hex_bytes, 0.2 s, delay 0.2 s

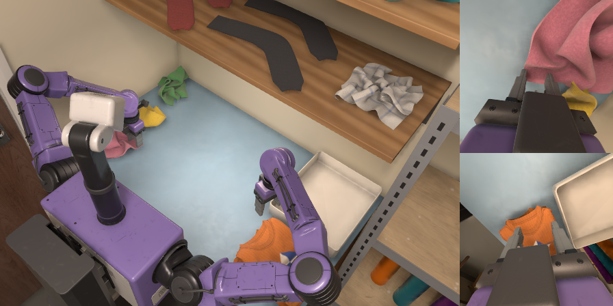R 160 1016 653, 0 100 0, 84 0 54, 60. L -328 1170 1042, -1 100 0, -76 -1 65, 39. Base. Camera 1189, 3 76 65, 100 -4 0

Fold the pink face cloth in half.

8008008008008008005C880180181F800800800964800800800
